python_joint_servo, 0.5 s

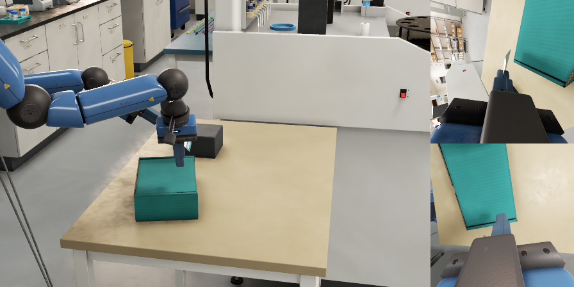R joints -15 24 76 14 -93 -74, 573 -31 154, 5 26 -96, 100 1 5, 0. L joints -5 -15 111 -1 -41 -90, 526 178 182, 83 -6 -56, -56 6 -83, 0. Torso joints 803. Base. Camera 590 -1428 746, 5 93 -37, 100 -6 -1
right.servo_j([-0.256, 0.414, 1.334, 0.244, -1.629, -1.298])
right.gripper.move(0.000)
left.servo_j([-0.088, -0.256, 1.945, -0.016, -0.714, -1.568])
left.gripper.move(0.000)
torso.move(0.803)
base.move(0.000, 0.000, 0.000)

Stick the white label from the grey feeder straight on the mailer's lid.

right.servo_j([-0.256, 0.414, 1.334, 0.245, -1.628, -1.298])
left.servo_j([-0.577, -0.200, 1.839, -0.681, -0.836, -0.738])
